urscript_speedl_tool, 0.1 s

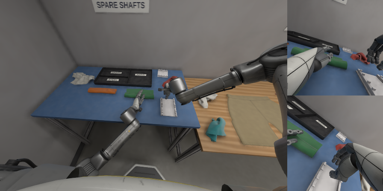R 171 546 488, 0 100 1, 9 -1 100, 26, tips 15 30 134, 25 72 135, 7 72 135, -12 72 132. L 29 611 476, 75 55 36, 30 21 -93, 39, tips 31 -105 101, 29 -155 105, 5 -165 110, -17 -158 103. Base. Head 5 48. Camera 629, 0 75 67, 100 0 0

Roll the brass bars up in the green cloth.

speedl(in_tool([0.000, 0.000, 0.000, 0.00, 0.00, 0.00]), a=5) # right
rq_move(190) # right
set_thumb([0.000, 0.000, 0.000]) # right
set_index([0.000, 0.000, 0.000]) # right
set_middle([0.000, 0.000, 0.000]) # right
set_ring([0.000, 0.000, 0.000]) # right
speedl(in_tool([-0.003, -0.042, 0.024, 0.00, 0.00, 0.00]), a=5) # left
rq_move(159) # left
set_thumb([0.000, 0.000, 0.000]) # left
set_index([0.000, 0.000, 0.000]) # left
set_middle([0.000, 0.000, 0.000]) # left
set_ring([-0.010, 0.006, -0.001]) # left
set_base([0.000, 0.000, 0.00])
set_head([0.00, 0.00])
